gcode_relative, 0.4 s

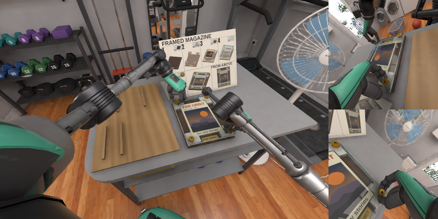R 515 -51 843, 0 0 -100, 77 -64 0, 15, tips 15 31 125, 24 61 125, 7 63 126, -10 43 56, -22 42 51. L 592 213 843, 0 -1 -100, 14 99 -1, 14, tips 16 -33 124, 24 -64 126, 6 -61 125, -10 -42 56, -22 -42 51. Base. Head 25 40. Camera 128 36 1302, 61 32 -72, 42 -90 -5

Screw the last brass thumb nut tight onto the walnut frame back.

T1 G91 G1 X0.6 Y0.1 Z6.4 A0.0 B0.0 C0.0 S21.0
T1 M100 (thumb) -0.1 -6.3 1.2
T1 M100 (index) -0.4 4.4 0.9
T1 M100 (middle) -0.1 4.8 1.2
T2 G91 G1 X0.0 Y0.5 Z7.8 A0.0 B0.0 C0.0 S20.3
T2 M100 (thumb) 0.0 7.0 1.0
T2 M100 (index) 1.3 -6.7 1.4
T2 M100 (middle) 0.0 -3.6 1.2
